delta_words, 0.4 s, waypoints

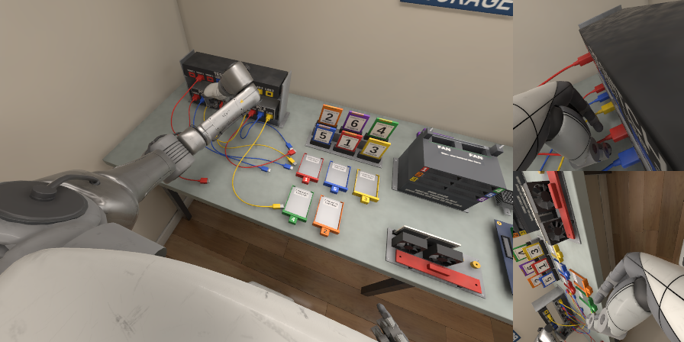R 275 547 8, -43 -32 85, 22 87 44, 9, tips 16 33 135, 16 68 135, 7 47 80, -11 44 71. L -155 572 733, 1 97 24, 94 7 -34, 10, tips 16 -32 134, 16 -69 136, 7 -48 79, -11 -43 71. Base. Head 22 55. Camera 636, 0 82 57, 100 0 0

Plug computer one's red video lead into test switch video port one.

R right 0 open 1t500500499i500500500m500500499r500500500 L left 7 up 25 near 33 tipaway 0 open 4t500503500i500497500m500500500r500500500 B500500500
